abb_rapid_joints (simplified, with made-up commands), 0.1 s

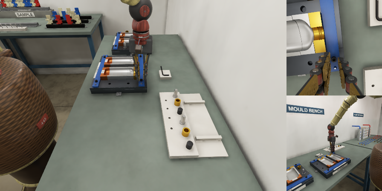R joints -26 19 48 73 0 39 -66, 565 257 78, 0 -1 -100, 100 3 0, 17. Torso joints 320. Camera 629 -334 481, -7 74 -67, 100 9 -1
MoveAbsJ [-25.7,18.7,48.5,73.3,-0.3,39.5,-66.1], v10, fine, tool0;
g_MoveTo 16.5;
Set_torso [320.0];

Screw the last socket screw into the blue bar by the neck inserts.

MoveAbsJ [-25.4,19.0,48.6,73.3,0.4,39.0,-74.3], v20, fine, tool0;
